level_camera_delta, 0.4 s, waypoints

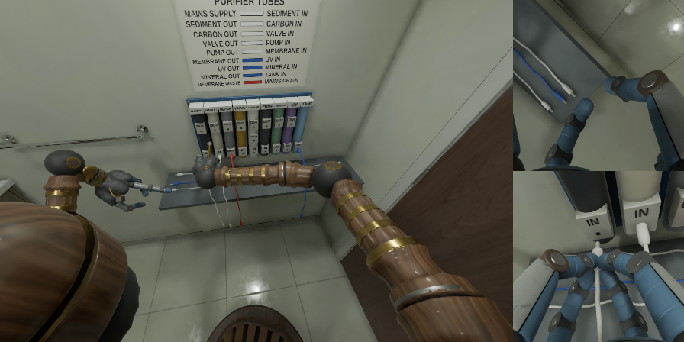R -251 589 661, -26 49 83, 58 77 -28, 6, tips 0 -12 178, 11 0 178, 0 13 179, -16 0 179. L -493 605 449, 28 93 23, 9 21 -97, 25, tips 0 23 179, 143 0 160, 0 -22 179, -146 0 158. Base. Head 15 44. Camera 1587, 0 70 72, 100 0 0

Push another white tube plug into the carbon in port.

R500500500500500500494t500513492i482500488m499479487r522501486 L500500500500500500499t500499500i504500496m500500500r500500500 B500500500 E499500
